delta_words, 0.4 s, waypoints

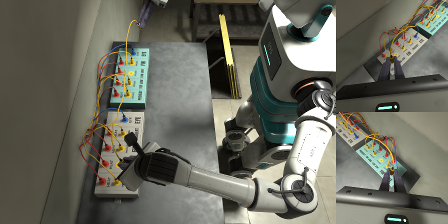R -120 729 968, -48 81 -34, -59 0 81, 12. L -130 728 288, -47 81 36, 61 0 80, 12. Base. Camera 971, 1 83 55, 100 -1 0

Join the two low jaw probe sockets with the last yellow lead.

R left 106 down 7 near 52 tipnear 8 cw 12 tipleft 14 close 12 L left 106 down 7 away 32 tipaway 8 ccw 12 tipleft 14 close 12 B500500500
